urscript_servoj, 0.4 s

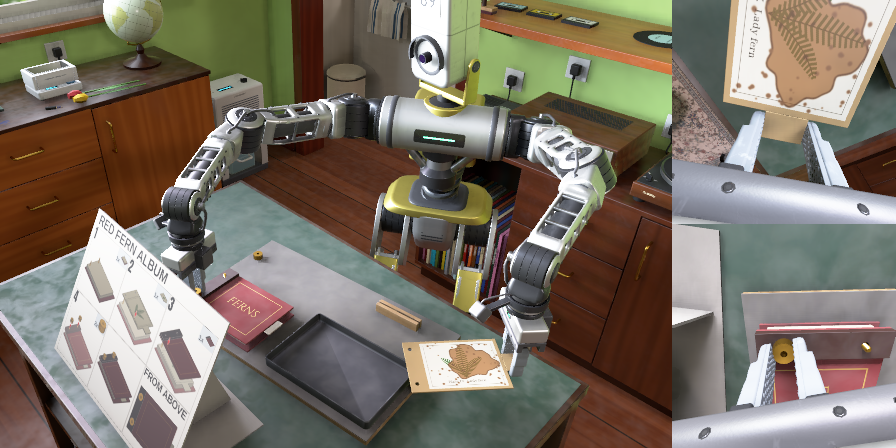R joints 101 45 -112 50 -75 85 104, 560 -422 901, 0 0 -100, -98 20 0, 20. L joints 107 18 -124 46 -58 82 -50, 603 211 926, 0 0 -100, -95 -33 0, 39. Torso joints 340. Base. Camera 1417 113 1718, -80 -22 -56, -27 96 1
servoj([1.7675, 0.7782, -1.9483, 0.8703, -1.3110, 1.4828, 1.8218]) # right
rq_move(210) # right
servoj([1.8601, 0.3109, -2.1648, 0.7988, -1.0185, 1.4280, -0.8745]) # left
rq_move(165) # left
set_torso([0.340])
set_base([0.000, 0.000, 0.0000])

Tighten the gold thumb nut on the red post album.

servoj([1.7685, 0.7771, -1.9578, 0.8665, -1.3030, 1.4782, 2.1975]) # right
rq_move(229) # right
rq_move(184) # left
set_base([0.000, 0.000, 0.0002])
